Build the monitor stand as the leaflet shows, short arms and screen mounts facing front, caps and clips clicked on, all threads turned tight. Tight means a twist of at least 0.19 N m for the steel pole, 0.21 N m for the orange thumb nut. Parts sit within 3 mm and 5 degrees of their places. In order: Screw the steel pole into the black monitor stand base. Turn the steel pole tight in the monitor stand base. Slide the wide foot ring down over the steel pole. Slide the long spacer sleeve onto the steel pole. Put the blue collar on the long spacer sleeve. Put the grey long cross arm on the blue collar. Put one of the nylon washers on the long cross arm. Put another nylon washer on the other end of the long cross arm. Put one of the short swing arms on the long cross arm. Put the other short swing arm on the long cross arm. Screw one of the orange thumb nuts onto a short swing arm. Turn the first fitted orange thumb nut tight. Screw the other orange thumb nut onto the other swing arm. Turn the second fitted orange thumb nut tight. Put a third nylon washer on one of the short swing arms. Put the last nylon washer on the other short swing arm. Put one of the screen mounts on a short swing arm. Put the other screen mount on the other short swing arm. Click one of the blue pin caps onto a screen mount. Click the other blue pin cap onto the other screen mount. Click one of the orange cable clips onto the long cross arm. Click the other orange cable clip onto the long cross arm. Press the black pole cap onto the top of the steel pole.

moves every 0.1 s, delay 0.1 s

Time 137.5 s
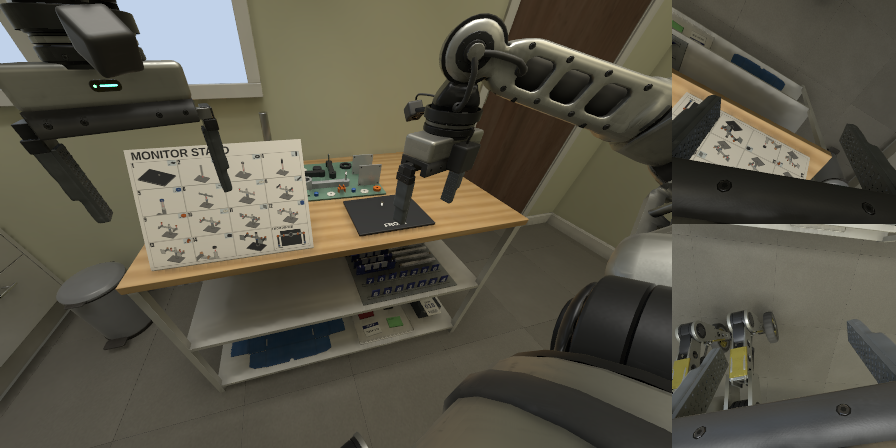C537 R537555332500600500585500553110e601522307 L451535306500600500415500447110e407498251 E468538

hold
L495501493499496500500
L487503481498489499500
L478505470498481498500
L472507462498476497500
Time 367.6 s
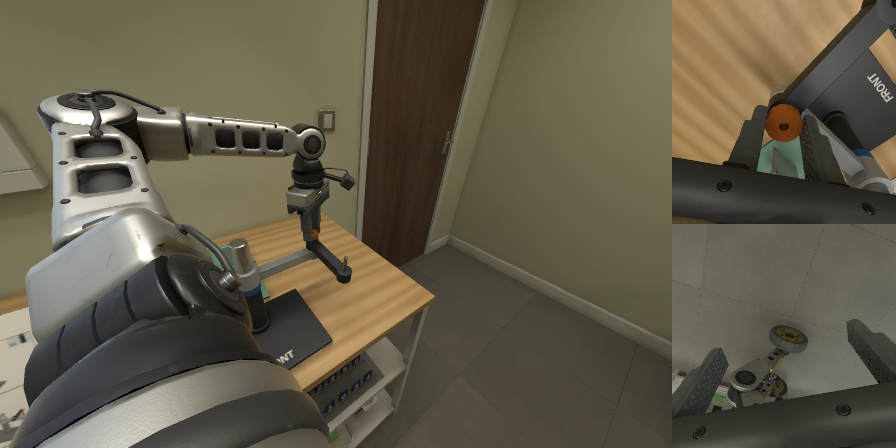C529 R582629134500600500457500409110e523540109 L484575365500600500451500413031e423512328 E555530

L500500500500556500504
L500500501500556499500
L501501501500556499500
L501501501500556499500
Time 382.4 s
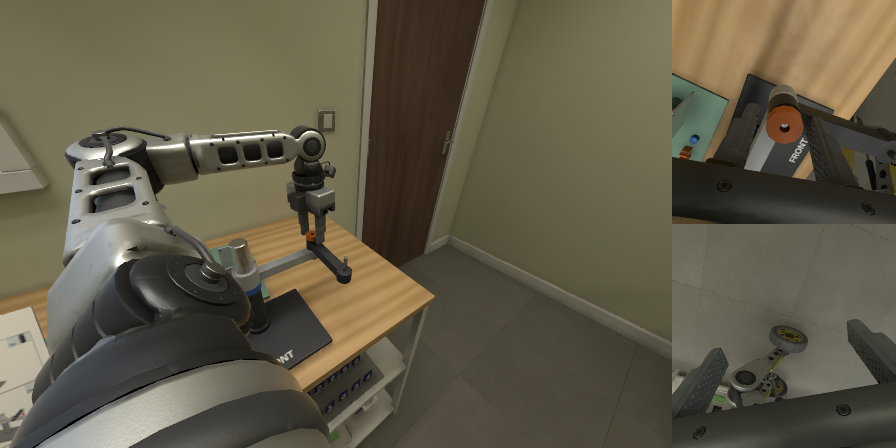C529 R582629134500600500457500409110e523540109 L485576365500600500581500441046e421523331 E555530

L500500500500445500500
L500500500500444500500
L500500500500444501500
L500500500500444501500
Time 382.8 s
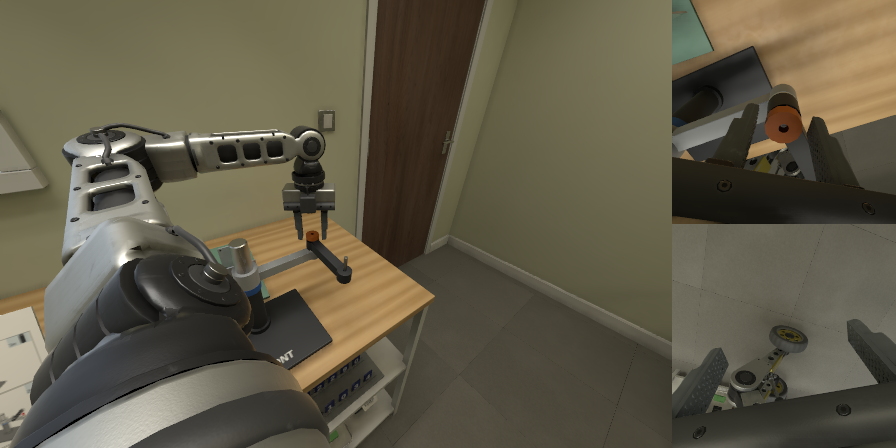C529 R582629134500600500457500409110e523540109 L484576365500600500598500521046e421522330 E555530

L500500500500444500500
L500500500500444500500
L500500500500444500500
L500500500500443500500
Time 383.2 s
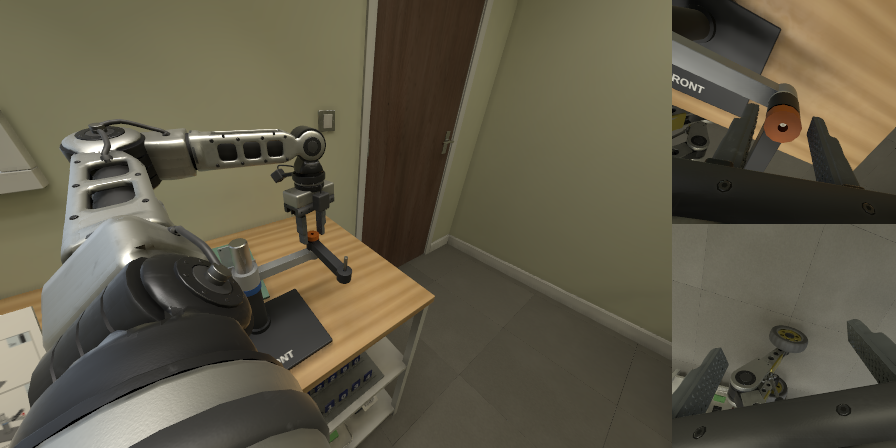C529 R582629134500600500457500409110e523540109 L485576365500600500548500587046e421521330 E555530

L500500500500443500500
L500500500500444500500
L500500500499444500500
L500500500499444500500
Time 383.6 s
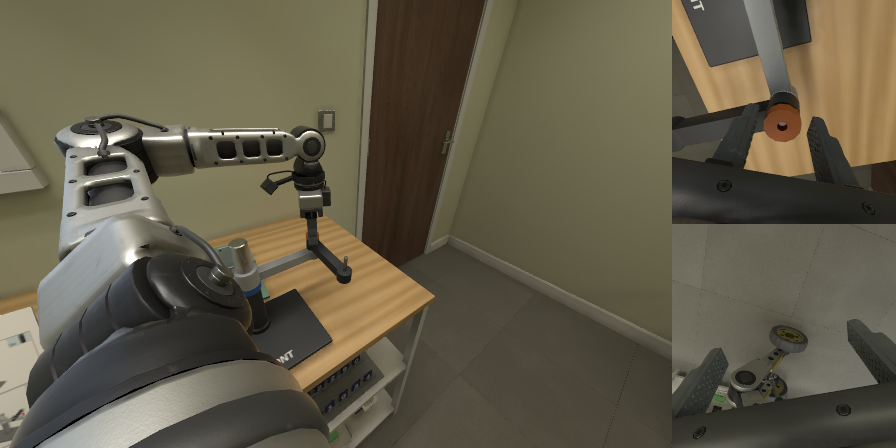C529 R582629134500600500457500409110e523540109 L485576365501600500465501594046e421519330 E555530

L500500500500444501500
L500500500500444501500e500499500
L500500500500444500500
L500500500500443500500
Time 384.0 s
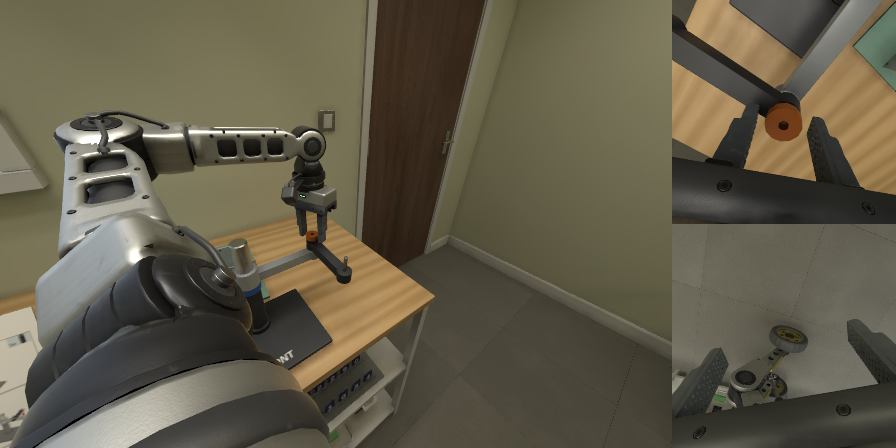C529 R582629134500600500457500409110e523540109 L485576365500600500411500545046e422518330 E555530

L500500500500443500500
L500500500500444500500
L500500500500444500500
L500500500500444500500
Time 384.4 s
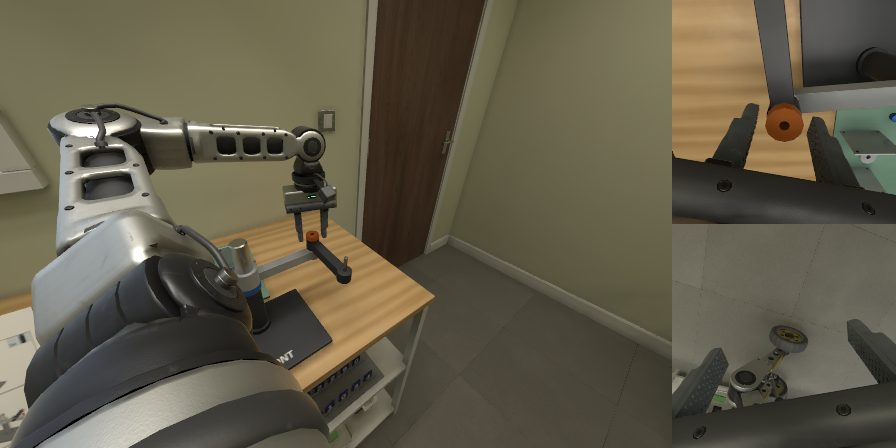C529 R582629134500600500457500409110e523540109 L485576365500600500412500452046e422515329 E555530

L500499500500444500500
L500500500499444500500
L500500500499444500500
L500500500500448500500
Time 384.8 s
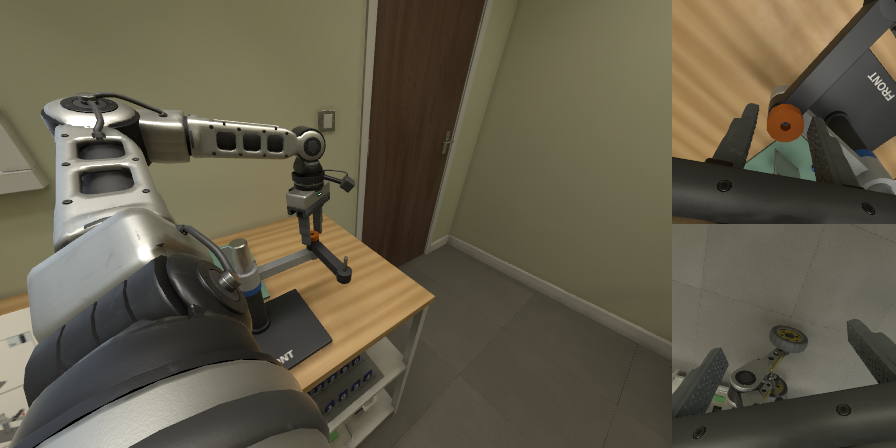C529 R582629134500600500457500409110e523540109 L484576365501600499479499402046e423512328 E555530

L500500500500467500500
hold
hold
hold
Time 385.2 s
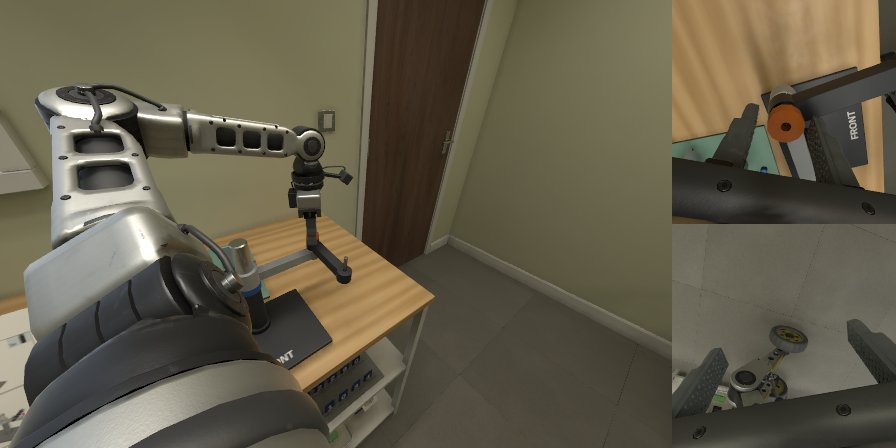C529 R582629134500600500457500409110e523540109 L484576365501600499508499400046e423510328 E555530

L500500500500524501480
L500500500500548501500
L500500500501556500500
L501500500500556499500
